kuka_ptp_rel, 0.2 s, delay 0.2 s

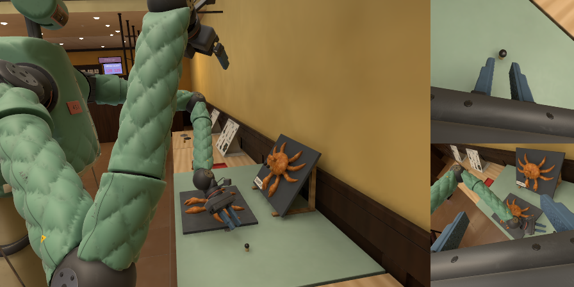R joints 41 43 1 133 -83 86 20, 586 -232 1519, 36 82 -45, 79 -52 -32, 110. L joints 79 25 -122 110 5 -36 -94, 666 -106 942, 46 -59 -66, -79 -62 0, 24. Torso joints 912. Camera 527 -973 1469, 9 97 -24, 99 -11 -6

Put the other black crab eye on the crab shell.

R: PTP_REL {A1 -0.05, A2 0.01, A3 0.04, A4 -0.05, A5 0.02, A6 0.00, A7 -0.06}
L: PTP_REL {A1 0.00, A2 -0.10, A3 0.00, A4 -0.07, A5 0.07, A6 -0.01, A7 0.00}
